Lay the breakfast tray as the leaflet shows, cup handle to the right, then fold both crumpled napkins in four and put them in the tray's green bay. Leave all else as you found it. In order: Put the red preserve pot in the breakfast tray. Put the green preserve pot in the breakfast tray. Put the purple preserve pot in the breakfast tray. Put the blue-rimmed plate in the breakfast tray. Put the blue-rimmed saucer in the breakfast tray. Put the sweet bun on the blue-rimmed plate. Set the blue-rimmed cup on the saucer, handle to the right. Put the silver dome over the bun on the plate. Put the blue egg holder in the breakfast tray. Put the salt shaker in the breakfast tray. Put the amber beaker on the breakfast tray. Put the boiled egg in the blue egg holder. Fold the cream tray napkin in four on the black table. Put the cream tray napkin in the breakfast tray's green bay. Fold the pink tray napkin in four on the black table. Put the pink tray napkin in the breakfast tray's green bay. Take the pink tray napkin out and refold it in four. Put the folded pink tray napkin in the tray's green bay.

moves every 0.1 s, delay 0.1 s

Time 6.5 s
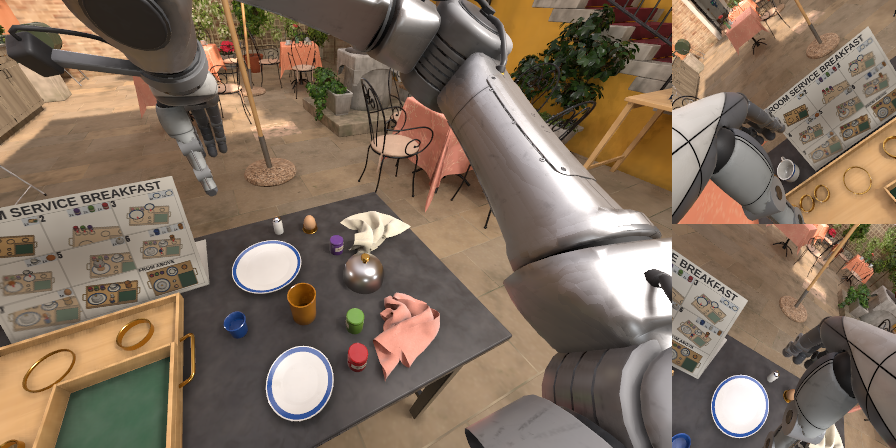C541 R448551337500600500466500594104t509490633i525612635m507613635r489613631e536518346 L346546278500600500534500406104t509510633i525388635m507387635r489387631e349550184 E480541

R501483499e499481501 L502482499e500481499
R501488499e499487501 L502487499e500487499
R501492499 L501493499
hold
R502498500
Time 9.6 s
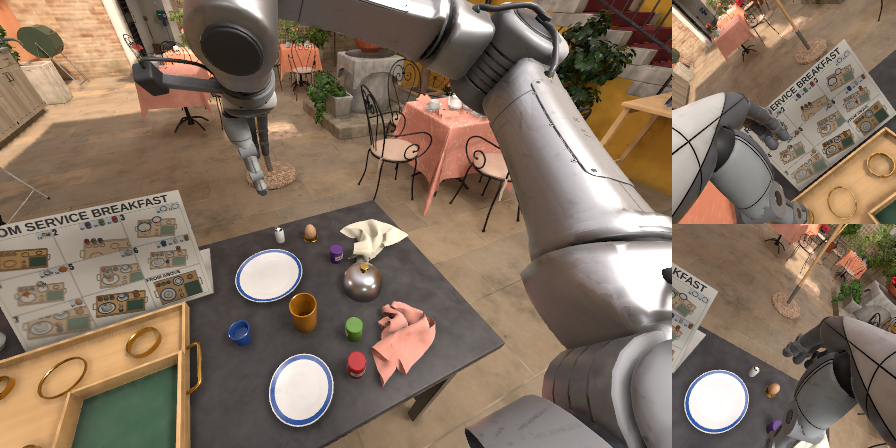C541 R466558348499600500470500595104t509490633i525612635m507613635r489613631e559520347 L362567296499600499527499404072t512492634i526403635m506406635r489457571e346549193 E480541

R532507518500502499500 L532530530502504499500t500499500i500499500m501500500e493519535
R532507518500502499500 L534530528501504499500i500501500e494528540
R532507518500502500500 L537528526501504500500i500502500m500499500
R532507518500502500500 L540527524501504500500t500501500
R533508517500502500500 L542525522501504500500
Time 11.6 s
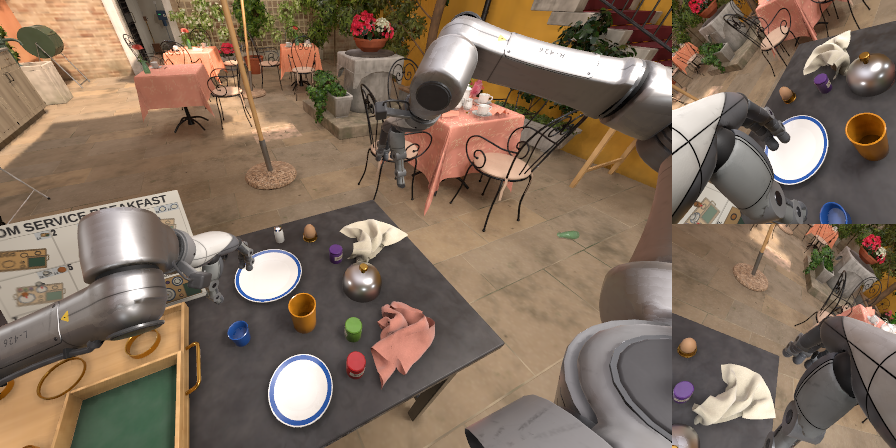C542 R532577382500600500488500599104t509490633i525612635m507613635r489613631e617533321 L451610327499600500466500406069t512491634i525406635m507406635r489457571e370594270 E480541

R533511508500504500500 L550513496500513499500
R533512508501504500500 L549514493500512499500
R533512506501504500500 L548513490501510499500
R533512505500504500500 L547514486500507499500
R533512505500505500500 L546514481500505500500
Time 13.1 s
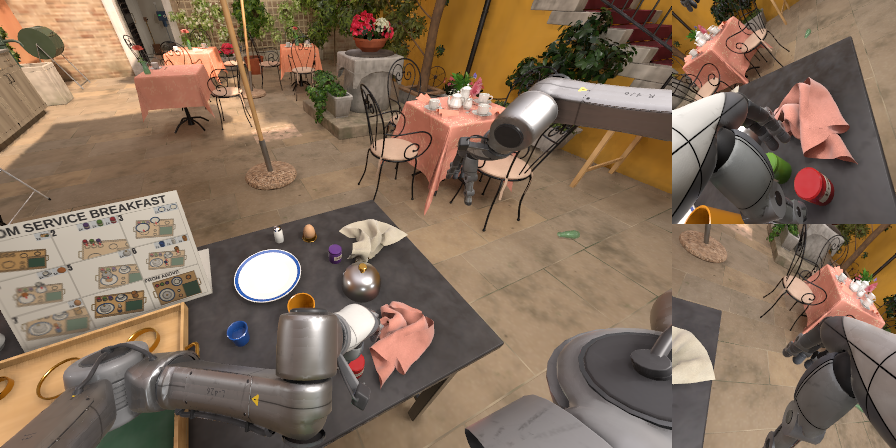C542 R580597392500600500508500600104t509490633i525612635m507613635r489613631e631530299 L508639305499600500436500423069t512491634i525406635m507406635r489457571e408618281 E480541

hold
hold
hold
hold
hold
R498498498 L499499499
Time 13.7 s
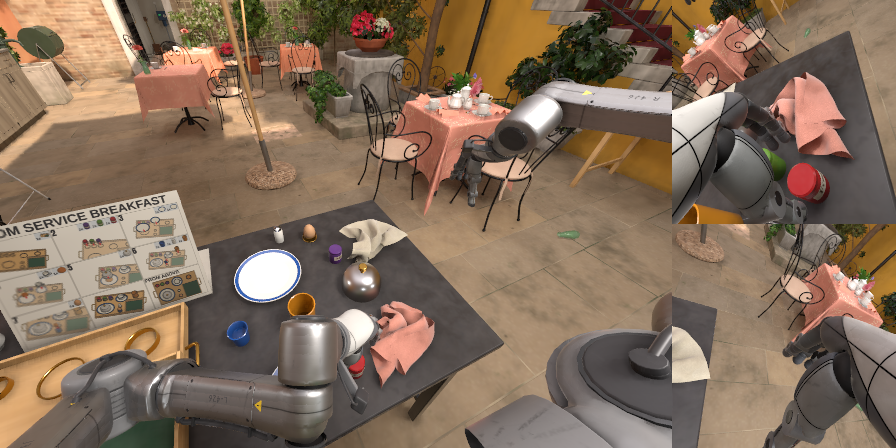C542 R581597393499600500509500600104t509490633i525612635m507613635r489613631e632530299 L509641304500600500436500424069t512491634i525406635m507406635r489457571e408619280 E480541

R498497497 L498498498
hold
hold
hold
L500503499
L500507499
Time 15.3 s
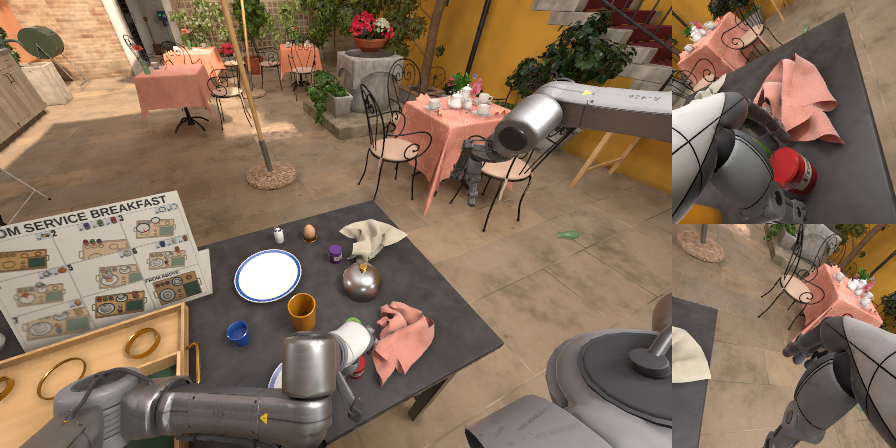C542 R581597392499600500509500600104t509490633i525612635m507613635r489613631e632530299 L508653305500600500436500423068t512491634i525407635m507407635r489457571e406623275 E480541

Lt501496500i500503500m500503500
Lt501495500i500505500m500505500
Lt501495500m500505500
Lt501495500i500505500m500505500
Lt501496500i500505500m500505500
Lt501496500i500505500m500505500
Lt501496500i500505500m500505500
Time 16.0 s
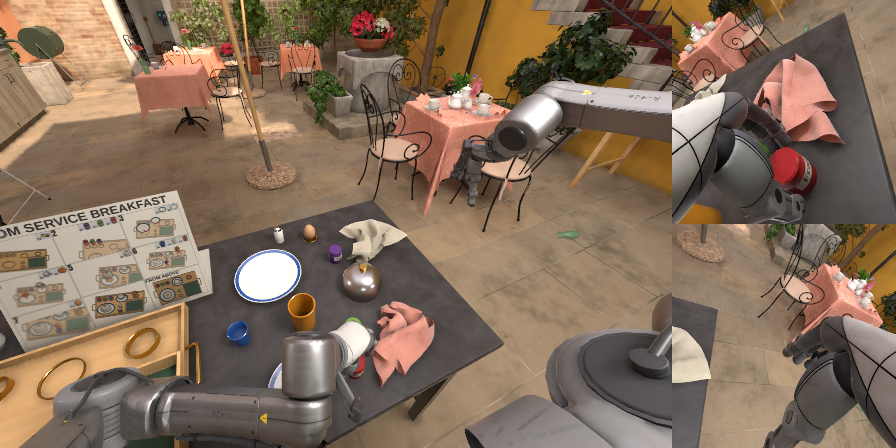C542 R581597392499600500509500600104t509490633i525612635m507613635r489613631e632530299 L508653305500600500436500423054t513484634i525414635m507414635r489457571e406623275 E480541

Li500505500m500505500
Lt501497500i500505500m500505500
Lt500497500i500505500m500505500
Lt501497500i500505500m500505500
Lt501496501i500505500m500505500
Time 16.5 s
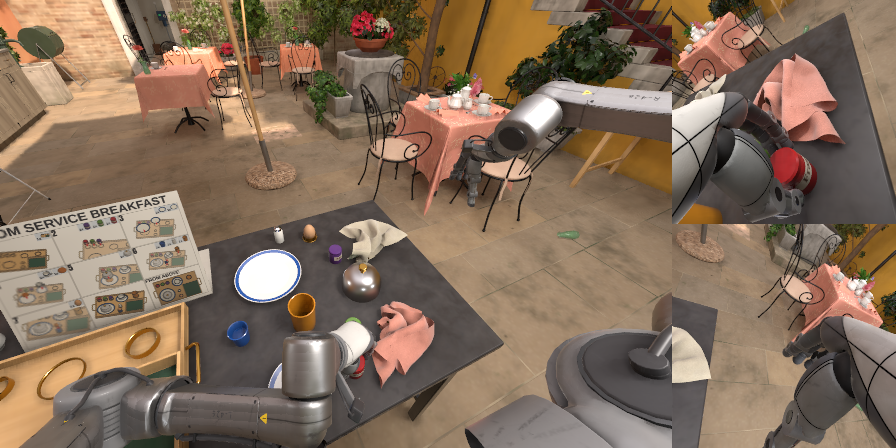C542 R581597392499600500509500600104t509490633i525612635m507613635r489613631e632530299 L508653305500600500436500423042t514479634i525422636m506422635r489457571e406623275 E480541

Li500505500m500505500
Lt500501500i500501500m500501500
Lt500493499i500504499m500503499r500500499
Lt501484496i499507498m500506497r500500497
Lt502479495i499509498m500509497
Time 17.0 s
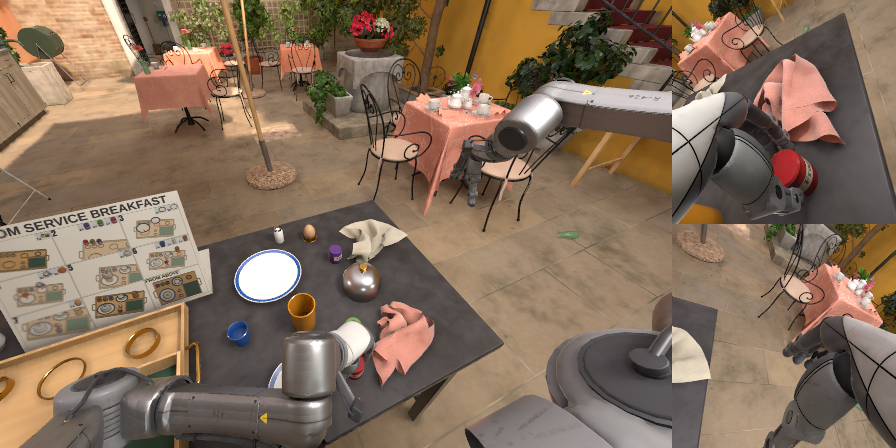C542 R581597392499600500509500600104t509490633i525612635m507613635r489613631e632530299 L508653305500600500436500423036t514477634i526425635m507425635r489457570e406623275 E480541

Lt501480495i499509498r500500497
Lt501480495i499511497m500510497r500500497
Lt501480496r500500497
Lt501480496m500511497r500500497
Lt501480496r500499497
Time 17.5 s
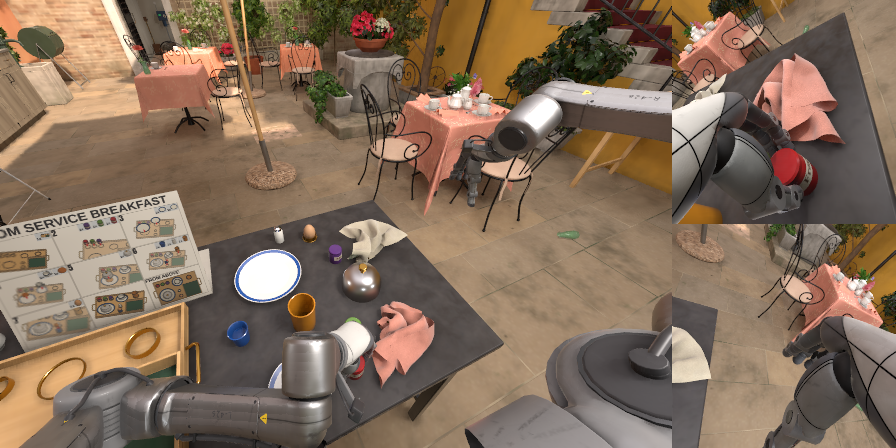C542 R581597392499600500509500600104t509490633i525612635m507613635r489613631e632530299 L508653305500600500436500423035t514476634i526426635m507425635r489457566e406623275 E480541

Lt502480495r500499497
L499496499t502479495i498510498m499510497r500499497
L499490499t502479495r500499498
L499480499t502479495r500499498
L499470500t502480495r500498499
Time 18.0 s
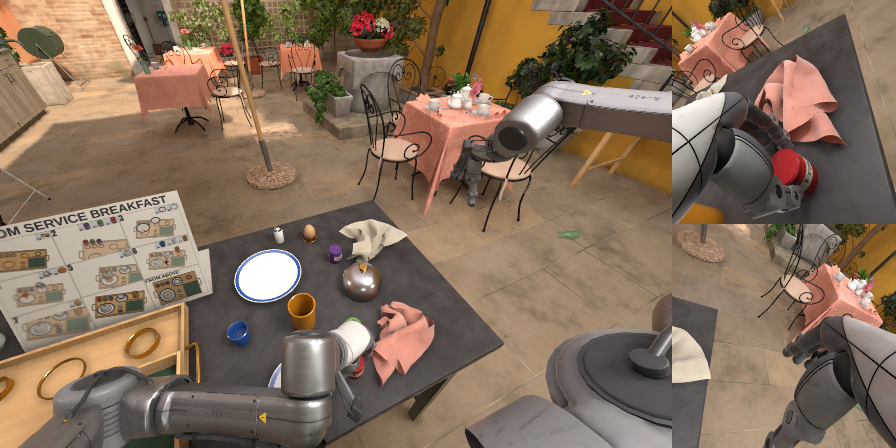C542 R581597392499600500509500600104t509490633i525612635m507613635r489613631e632530299 L508649305500600500436500423035t514476634i526426636m506426636r489455561e406622277 E480541

L497461501t502480495
L494453502t502480495r500499499e500477523
L486453505500499500500t502480495
L474459510500496500500t502480495
L463470515500494500500t501480495
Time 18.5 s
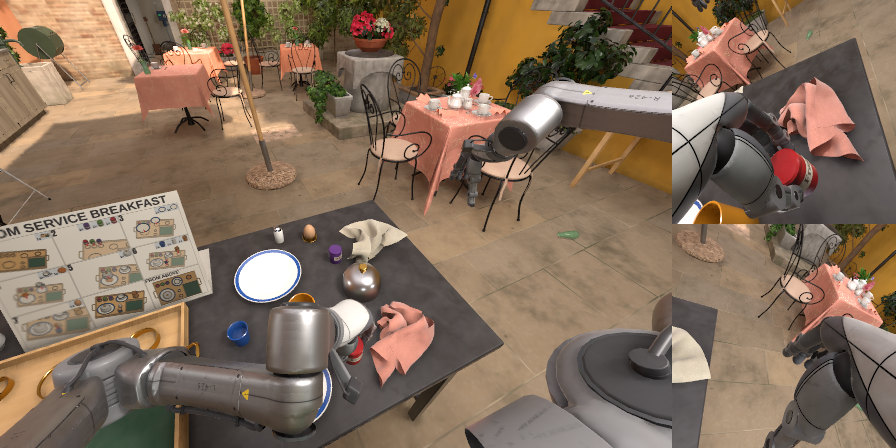C542 R581597392499600500509500600104t509490633i525612635m507613635r489613631e631530299 L502628307500600500437500422035t514476634i526426636m506426636r489454560e404612285 E480541

L456480518500492500500t501480495
L453487519500492500500t501480495
L452490519500492500500t501480495
L452491518500492500500t501480495
L451491517500492501500t501480495
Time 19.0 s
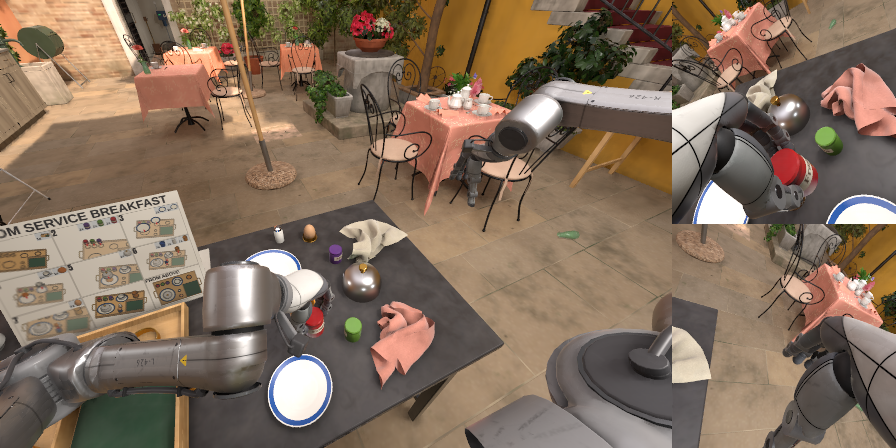C542 R581597392499600500509500600104t509490633i525612635m507613635r489613631e632530298 L482621316501600500447500415035t514476634i526426636m506426636r489454560e385605278 E480541

L450492514500492501500t501480495
L449493510501492500500t501480495
L448494506501493500500t501480495
L447495503500493501500t501480495
L447496500500492501500t501480495
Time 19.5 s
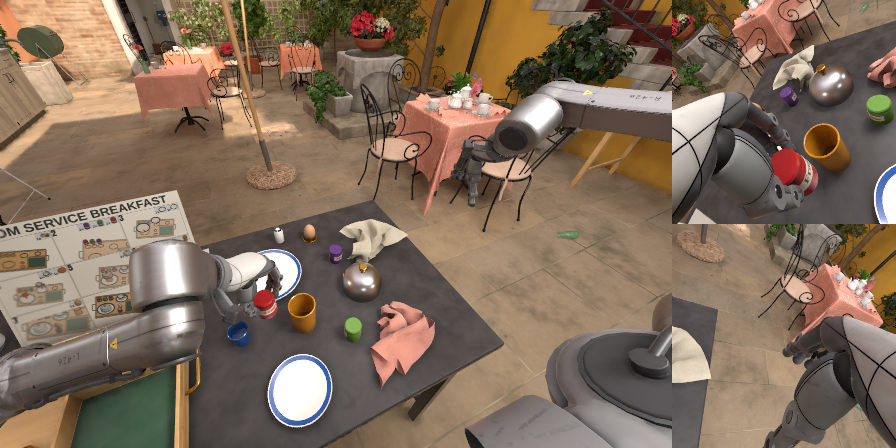C542 R581597392499600500509500600104t509490633i525612635m507613635r489613631e632530298 L456618323501600500459501409035t514476634i526426636m506426636r489454560e368599263 E480541

L447497497500490500500t501480495
L447498493500489500500t501480495e472485459
L448499491500489500500t501480495
L448500489500490501500t501480495
L448501487500491501500t501480495
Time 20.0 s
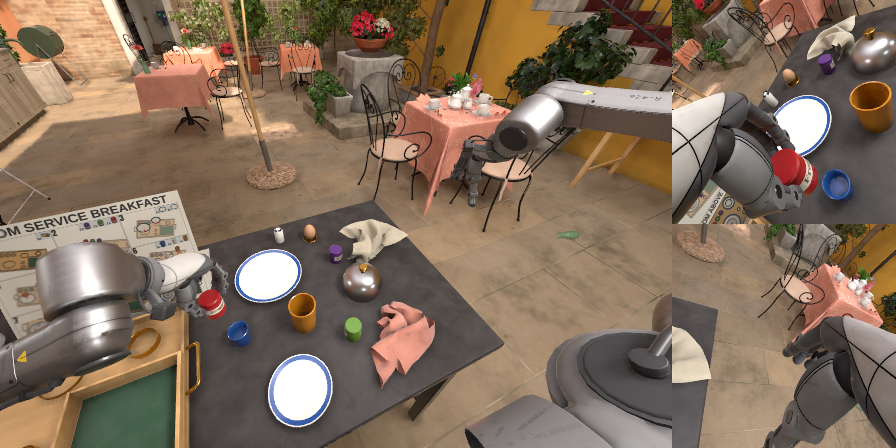C542 R581597392499600500509500600104t509490633i525612635m507613635r489613631e632530298 L429617321501600500476500403035t514476634i526426636m506426636r489454560e354592241 E480541

L449501486500492501500t501480495
L449501485500492500500t501480495
L449501485500491500500t501480495
L448501485500491501500t501480495
L449501485500492501500t501480495
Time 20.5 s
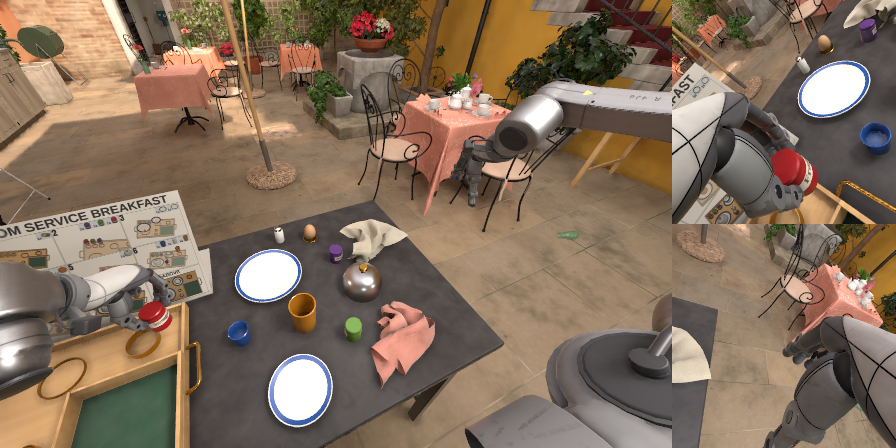C541 R581597392499600500509500600104t509490633i525612635m507613635r489613631e632530299 L400618314500600500492500400035t514476634i526426636m506426636r489454560e346581216 E480541

L449502485500492500500t501480495
L449501485500492500500t501480495
L449501485500492501500t501480495
L450501485500491501500t501480495
L449501485500491501500t500480495
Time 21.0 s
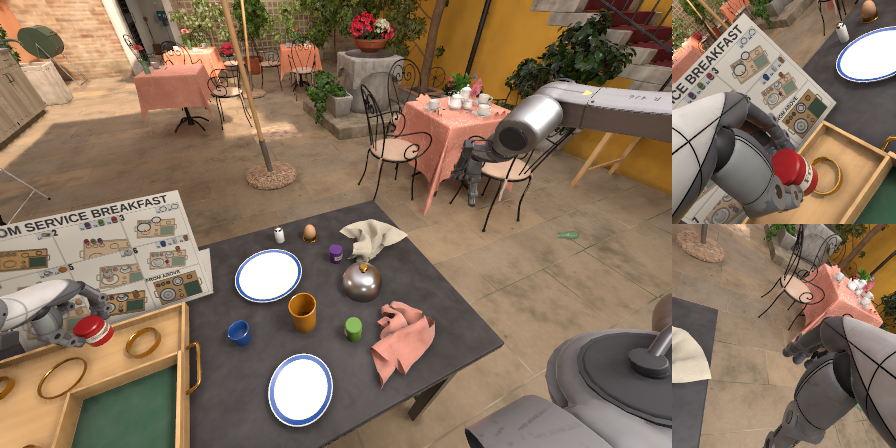C541 R581597392499600500509500600104t509490633i525612635m507613635r489613631e632530299 L376619307500600500505500400035t514476634i526426636m506426636r489454560e345565197 E480541

L449501485500491500500t500480495
L449501485501492500500t500480495
L450501485500492501500t500480495
L450501485500491501500t500480495
L450502485500489501500t500480495e503480493
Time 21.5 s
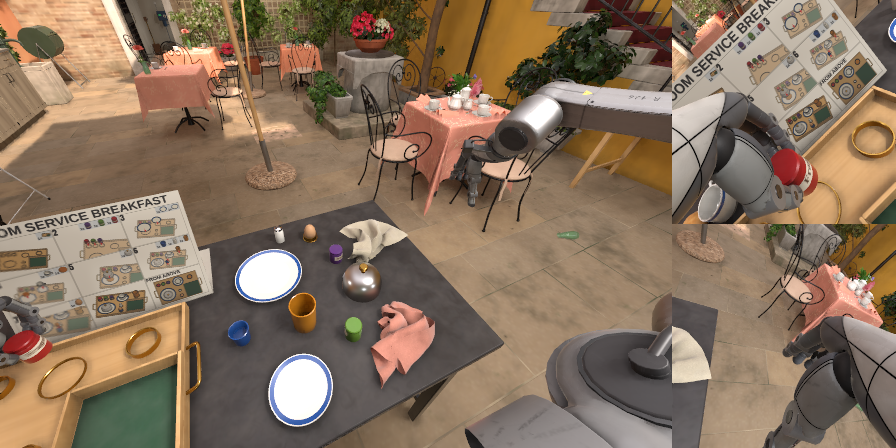C541 R581597393499600500509500600104t509490633i525612635m507613635r489613631e632530299 L348620300500600500522500402035t514476634i526426636m506426636r489454560e347551188 E480541

L450503484500488501500t500480495
L450504484500490500500t500480495
L450505484t500480495
L450506484500497501500t500480495
L451507483t500480495
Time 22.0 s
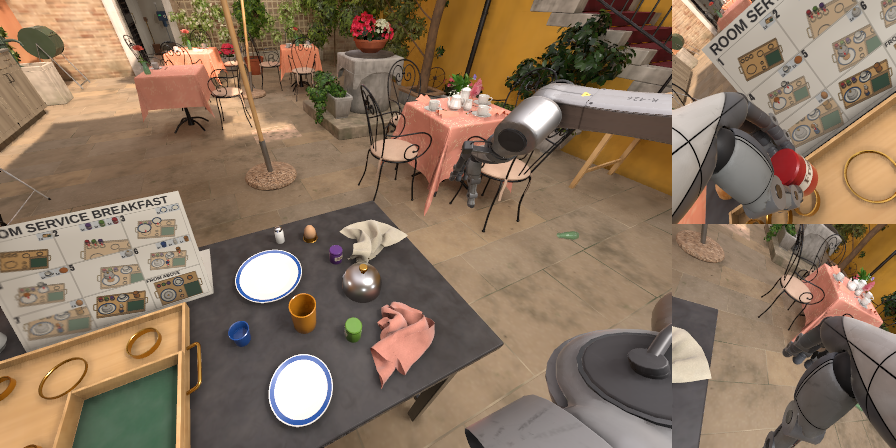C541 R581598393499600500509500600104t509490633i525612635m507613635r489613631e632530299 L321624292501600500535500406035t514476634i526426636m506426636r489454560e348545186 E480541

L452509483500498501500t500480495
L452510483t500480495
L452513483500498501500t500480495
L453514483500497501500t500480495
L461519485t500480495
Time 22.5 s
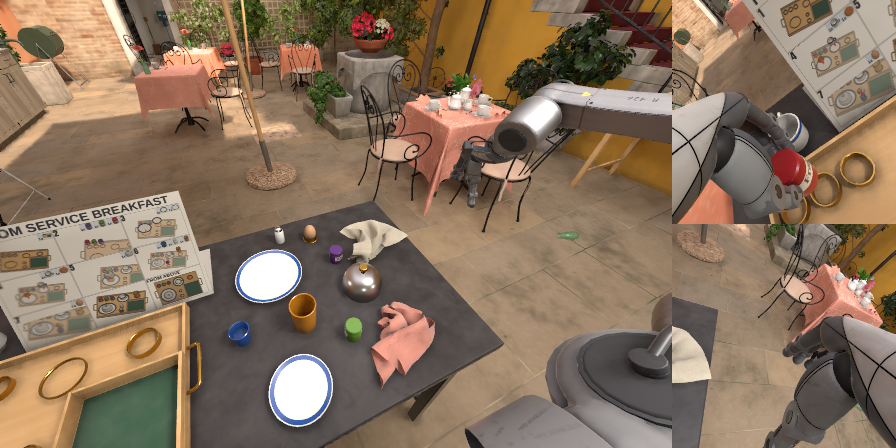C541 R581598393499600500509500600104t509490633i525612635m507613635r489613631e632530299 L299629285500600501537500407035t514476634i526426636m506426636r489454560e347551188 E480541

L475525490t500480495
L488526495t500480495
L497521497t500480495
L501513498t500480495
Lt500480495
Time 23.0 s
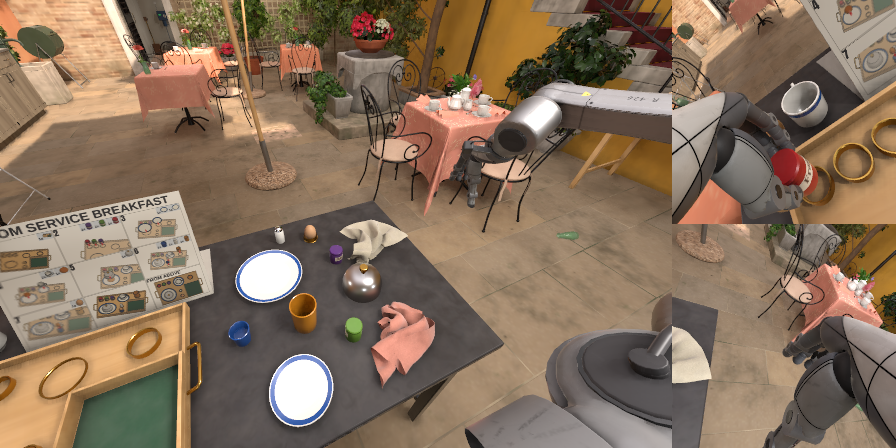C541 R582598392500600500509500600104t509490633i525612635m507613635r489613631e633530299 L289641281500600500538500408035t514476634i526426636m506426636r489454560e347562190 E480541

L501500500t500480495
Lt500480495
Lt500480495
Lt500480495
L501498499t500480495
L502498499t499480495
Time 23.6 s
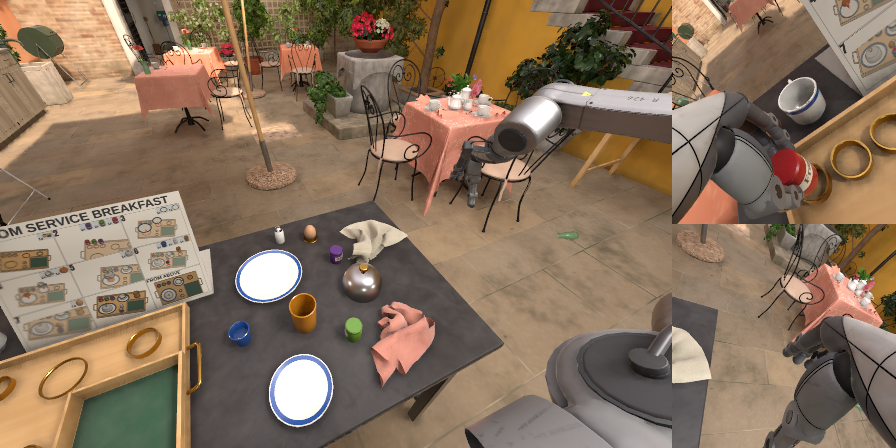C541 R581598392500600500509500600104t509490633i525612635m507613635r489613631e633530299 L289642281500600500538500408035t514476634i526426636m506426636r489454560e346563190 E480541

Lt499480495
L502498499t499480495
Lt499480495
Lt499480495
Lt499480495m501510497
L501500500t499480495
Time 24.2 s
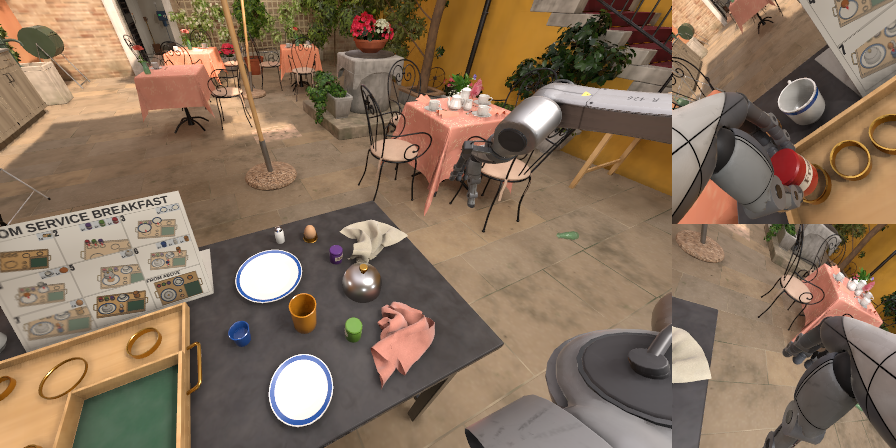C541 R581598392500600500509500600104t509490633i525612635m507613635r489613631e633530299 L290642281500600500538500408035t514476634i526426636m506426636r489454560e346562190 E480541

L501501500t499480495
L501503499t499480495
L501504499t499480495
L501505499t499480495
L501504499t499480495
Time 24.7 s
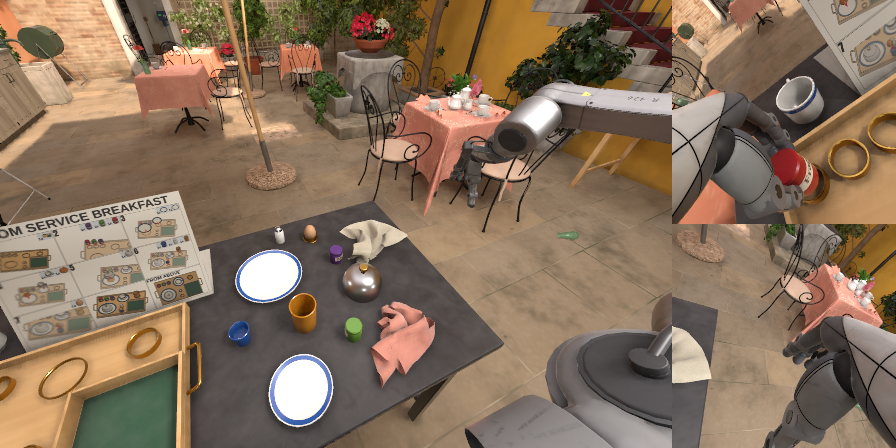C541 R581598393500600500509500600104t509490633i525612635m507613635r489613631e633530299 L290644282500600500538500408035t514476634i526426636m508425636r489454560e347564190 E480541

L500505499t499480495
L500505499t499480495m499510496
L501505499t499480495
L501504499t500480495
L501505499t500480495
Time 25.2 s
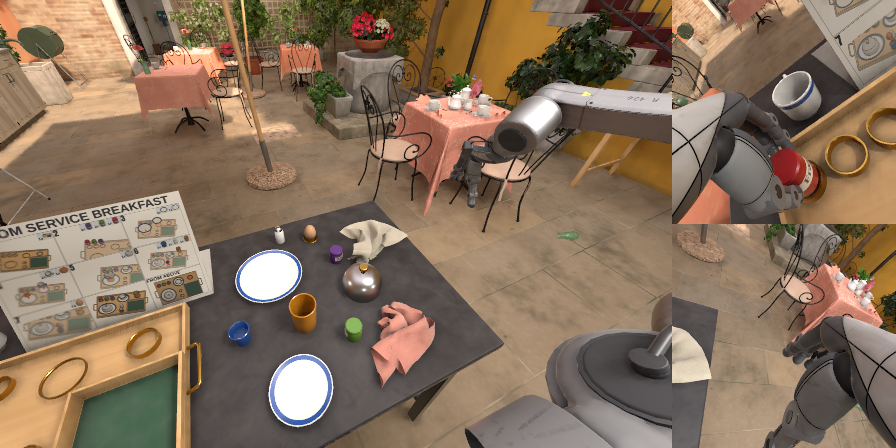C541 R581598392500600500509500600104t509490633i525612635m507613635r489613631e633530299 L290647282500600500538500408035t514476634i526426636m507426635r489454560e347566191 E480541

L501505500t500480495
L501505500500499499500t500480495
L501505499t500480495
L501504499500500500500t500480495
L501504499t500480495
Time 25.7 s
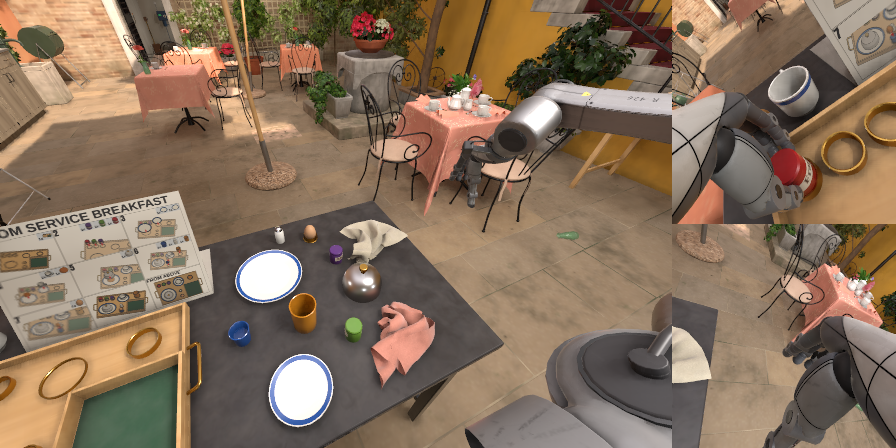C541 R581598392500600500509500600104t509490633i525612635m507613635r489613631e633530299 L290650282501600500539500408035t514476634i526426636m507426635r489454560e347569191 E480541

L501503499t500480495
L501502499t500480495
Lt500480495
L501499499t500480495
Lt500480495
Lt500480495
Lt500480495
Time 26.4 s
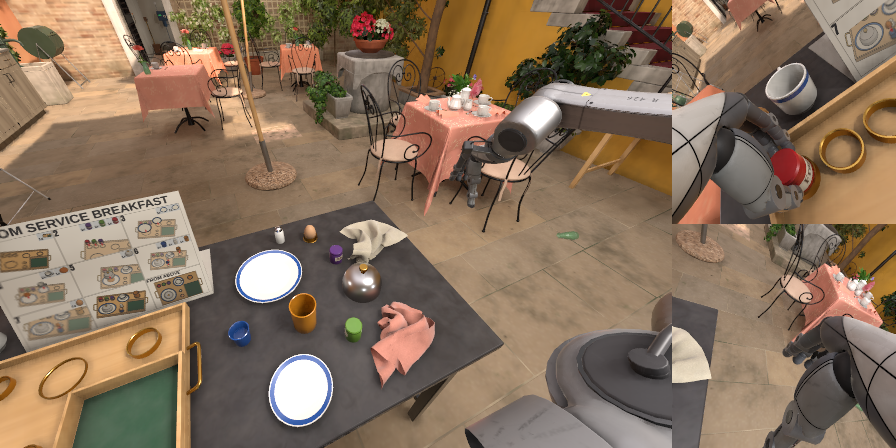C541 R581598392500600500509500600104t509490633i525612635m507613635r489613631e633530299 L290651282500600500539500408038t514478634i526424635m507424635r489454560e347570191 E480541

Lt500480495
Lt500480495
Lt500486497i499508498m500507498
Lt500496499i500502499m500502499
Lt500501500i500499500m500499500
hold
Lt500501500i500499500m500499500
Li500499500
Lt500503500i500497500m500497500
Lt499506500i500492500m500492500r500501504
Lt499509500i500490500m500489500r500503507
Lt499508500i500490500m500490500r500502508
Lr500501506
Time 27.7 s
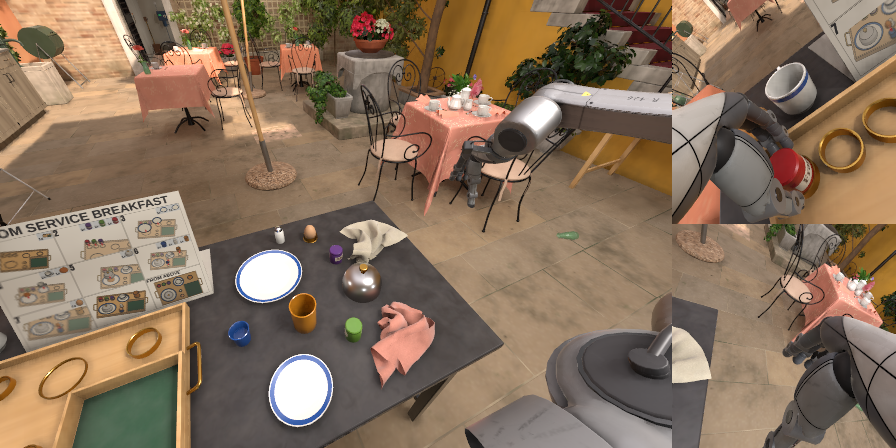C541 R581598393500600500509500600104t509490633i525612635m507613635r489613631e633530299 L290651282500600500539500408055t513485634i526415636m507414636r489456565e347570191 E480541

Lt500502500r500500504
Lr500500503
hold
hold
hold
L501492499t500501500i500498500m500498500
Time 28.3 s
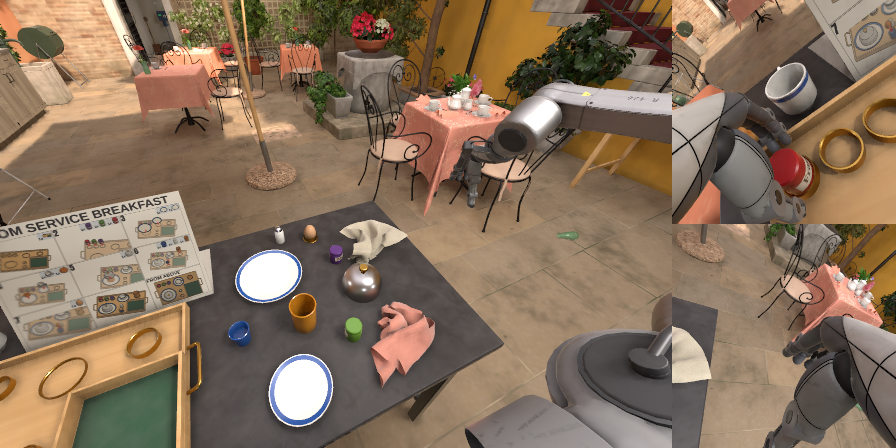C541 R581598393500600500509500600104t509490633i525612635m507613635r489613631e633530299 L290651282500600500539500408062t512488634i526411636m507411635r489456571e347570191 E480541

L501485499
L501474499
L503466500t500501500
L506457501
L513454503
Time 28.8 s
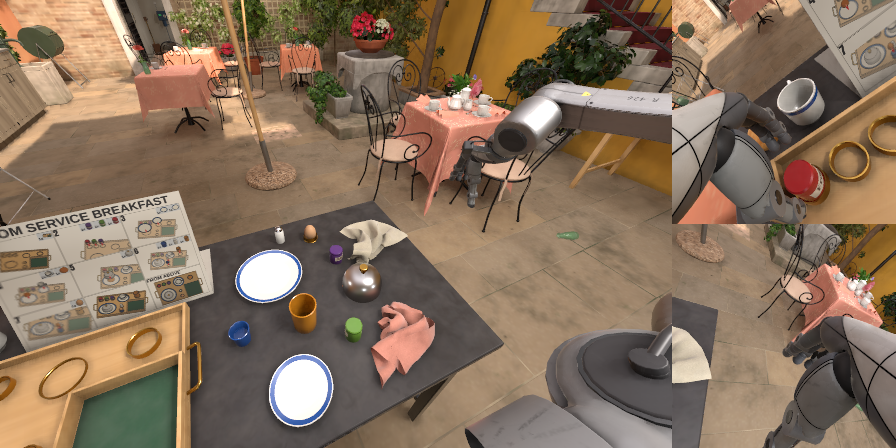C541 R581598392500600500509500600104t509490633i525612635m507613635r489613631e633530299 L291635282500600500539500408065t512490634i526409636m507409635r489456571e347559189 E480541

L526460507499502500500
L538470512500504500500
L546483514500505499500
L549490515500505499500
L550493515500505499500
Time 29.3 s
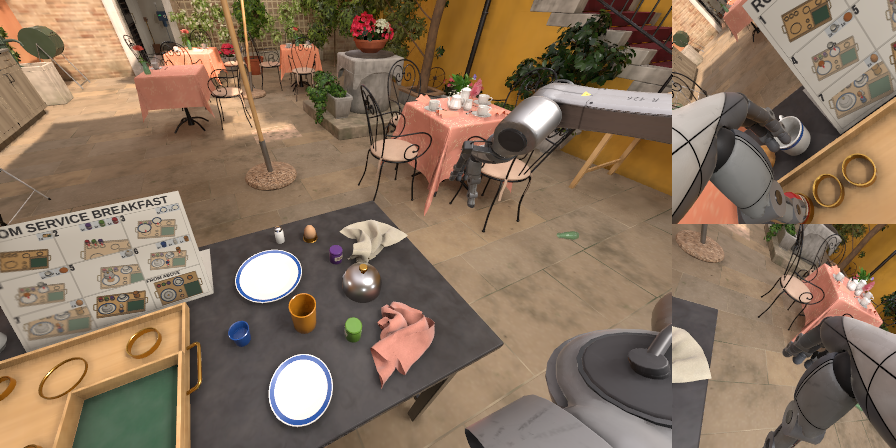C541 R581598393500600500509500600104t509490633i525612635m507613635r489613631e632530299 L309624288500600500533500406065t512490634i526409636m507409635r489456571e348545186 E480541

L550493516500505499500
L551493516500505499500
L551494515501505499500
L551494514501505500500
L551495514500505500500
